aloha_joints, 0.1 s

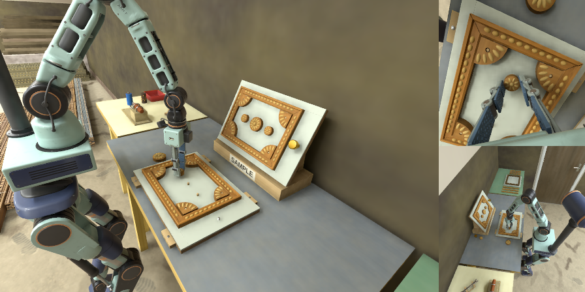R joints 10 30 -14 128 17 24 13, 371 -147 33, -1 0 -100, 79 62 0, 34. Torso joints 387. Base. Camera 69 -837 558, 50 71 -49, 83 -56 4
[0.182, 0.520, -0.252, 2.232, 0.299, 0.425, 0.232, 0.25, 0.387, 0.000, 0.000, 0.000]

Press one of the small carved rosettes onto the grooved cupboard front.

[0.186, 0.527, -0.247, 2.233, 0.303, 0.417, 0.228, 0.18, 0.387, 0.000, 0.000, 0.000]
